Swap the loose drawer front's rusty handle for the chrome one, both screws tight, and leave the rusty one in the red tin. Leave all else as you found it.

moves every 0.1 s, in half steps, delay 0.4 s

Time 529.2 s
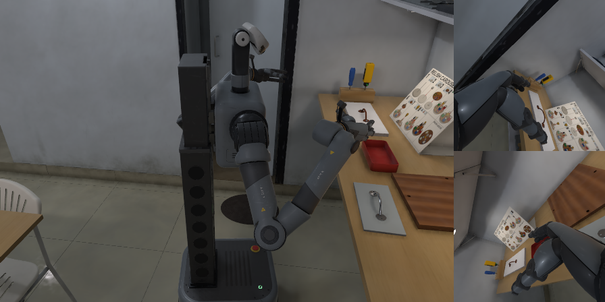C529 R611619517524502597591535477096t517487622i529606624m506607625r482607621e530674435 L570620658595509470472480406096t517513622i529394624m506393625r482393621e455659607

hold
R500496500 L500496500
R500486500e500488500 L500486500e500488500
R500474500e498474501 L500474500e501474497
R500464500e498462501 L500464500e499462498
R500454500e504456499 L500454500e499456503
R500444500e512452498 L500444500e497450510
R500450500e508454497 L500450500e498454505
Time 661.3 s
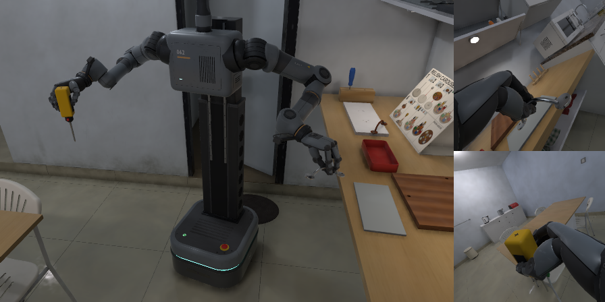C529 R348613558514550414402493480036t523518624i526571625m506570624r486568621e391600689 L578646479535585460444553564000t516462623i524451624m506450623r487459560e596605590

R501500496 B465502470
Lt502493498 B472502477
B480501484
R499502496 L500504500 B486501489
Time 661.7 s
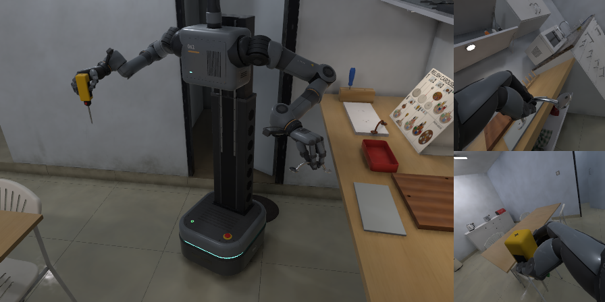C529 R352612596502550413401493493036t523518624i526571625m506570624r486568621e412600720 L569646487529585456453553571000t516462624i524451624m506450623r487459560e601605594

hold
B499501502
R495502517t502530491 B500501509
B500501517
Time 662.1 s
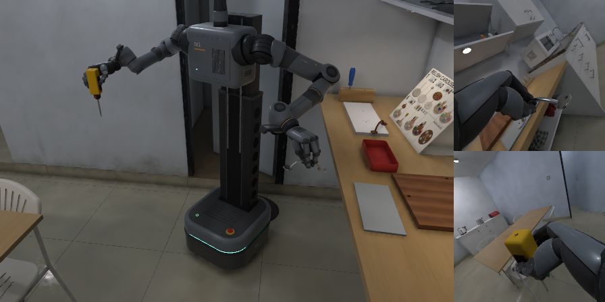C529 R355612607498551414400493498036t523518624i526571625m506570624r486568621e423600733 L567647488527585455457552574000t516462624i524451624m506450624r487459560e604604598

B501501526
R504498501 L505502502 B501501534
L509500507 B500501540
R512494504 B500501546
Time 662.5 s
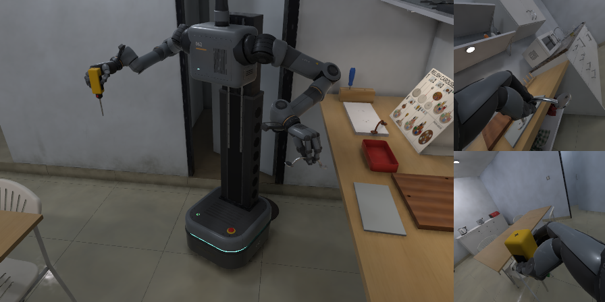C529 R356613607500550413400493496036t523519624i526571625m506570624r486568621e422600732 L571646493528585455455553572000t516462624i524451624m506450624r487459560e606604602

B499501553
B499501560
R490508484 L491504486 B500501566
L495498498 B501501571
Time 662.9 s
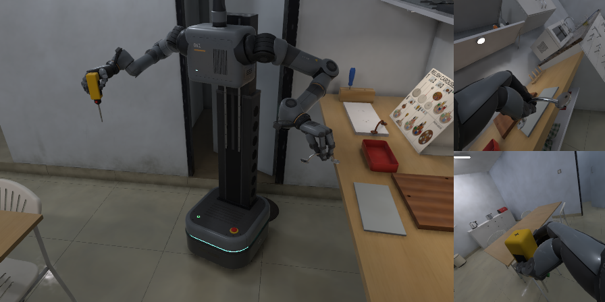C529 R362613591510549414402493484035t523519624i526571625m506570624r486568621e411601720 L589645504534585459447553566000t516462624i524451624m506450624r487459560e611604614

B500501573
B499501578
R510496509 B498501585
R514492516 B498501587
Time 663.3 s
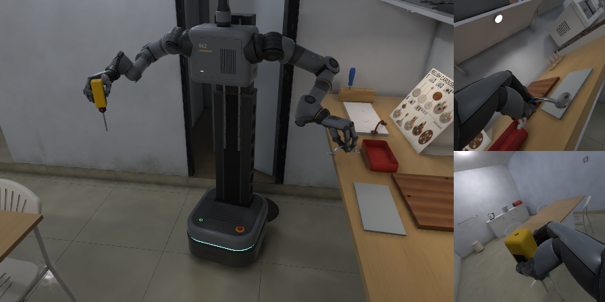C529 R373613566525550417406493467035t523519624i526571625m506570624r486568621e400601705 L612646518540585465437553557000t517462624i524451624m506450624r487459560e614605628

B499502586
L502498516 B499502585
B499502584
B499502582
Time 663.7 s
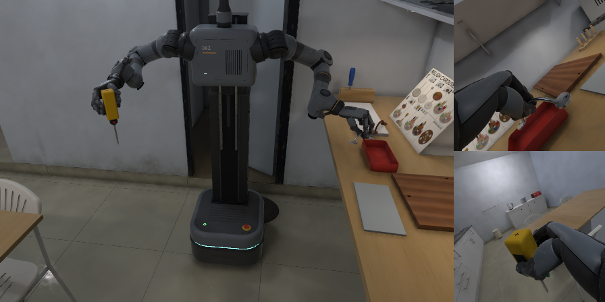C529 R395613536543550425416493447035t523519624i526571625m506570624r486568621e391601683 L638646545547585476426553541000t517462624i524451624m506450624r487459560e615604656

B500502581
B500502578
B500502574
B499502570
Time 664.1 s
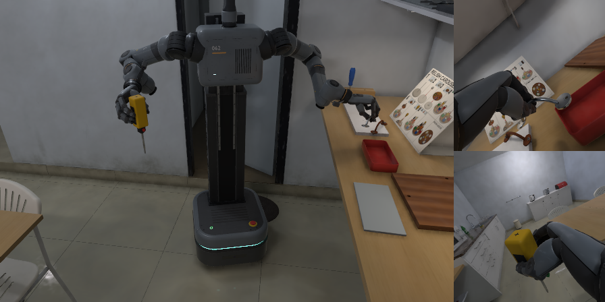C529 R430613513563550440434493425035t523519624i526571625m506570624r486568621e386600649 L660645590552585490417553518000t517462624i524451624m506450624r487459560e605603693

B499502566
R494500506 B499503561
L499502503 B500503556
B500503549
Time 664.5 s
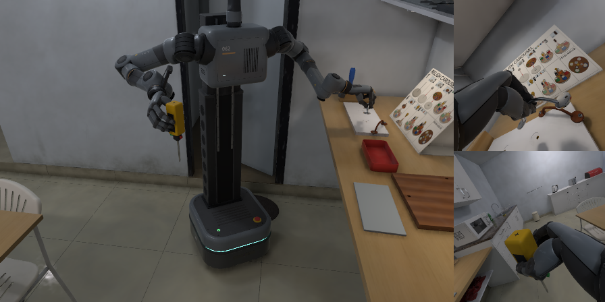C529 R460612501573550454451493413035t523519624i526571625m506570624r486568621e388600628 L670646623553585500415553500000t517462624i524451624m506450624r487459560e595603710

Li500503499 B499503541
R495500504 B499503534
B500503528
L499502503 B500503521
